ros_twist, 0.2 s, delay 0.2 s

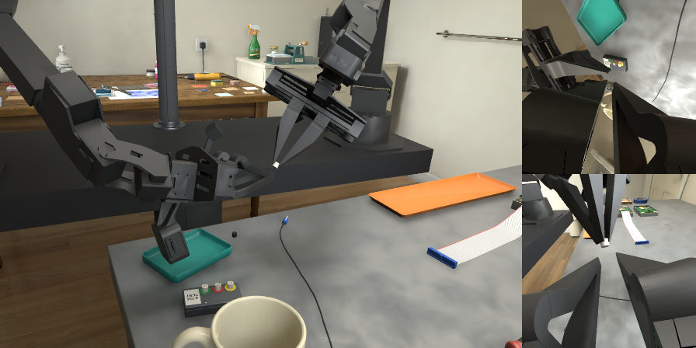R 438 2 131, -6 97 -22, 97 11 22, 17. L 431 31 154, 26 -65 -72, 55 71 -44, 7. Camera 900 -210 337, -85 38 -37, 40 92 4

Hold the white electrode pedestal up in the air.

right_twist: {linear: {x: 0.000, y: 0.000, z: 0.000}, angular: {x: 0.00, y: 0.00, z: 0.00}}
right_gripper: {position: 0.017}
left_twist: {linear: {x: -0.001, y: -0.009, z: -0.012}, angular: {x: 0.00, y: 0.00, z: 0.00}}
left_gripper: {position: 0.000}
